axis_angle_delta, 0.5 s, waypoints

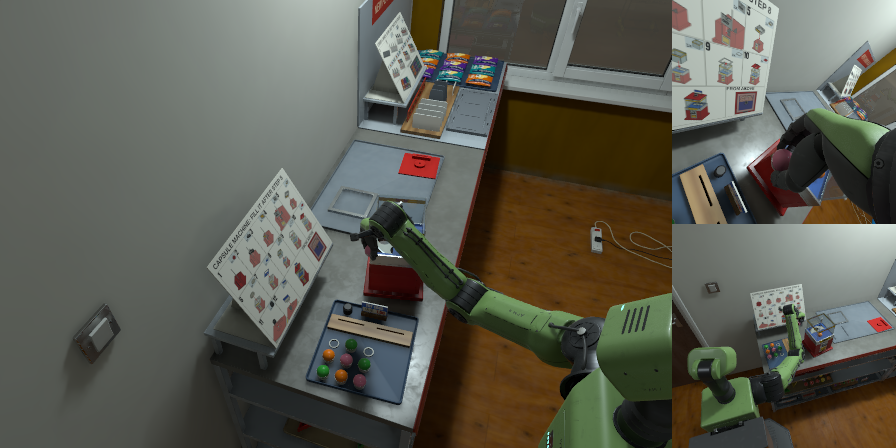R 574 -466 273, -5 0 -100, 53 -85 -2, 30, tips 15 24 124, 24 69 125, 6 70 125, -10 42 57. Base. Camera 335 426 1210, 26 -69 -67, -94 -34 -2

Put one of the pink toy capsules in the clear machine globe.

position: -6.3 -11.9 7.8; rotation: -0.22 0.24 -0.95 12.0; gripper: 1.5; thumb: 0.1 0.9 -0.2; index: -0.1 -0.4 -0.1; middle: 0.0 -0.3 -0.1; ring: 0.0 0.0 0.0
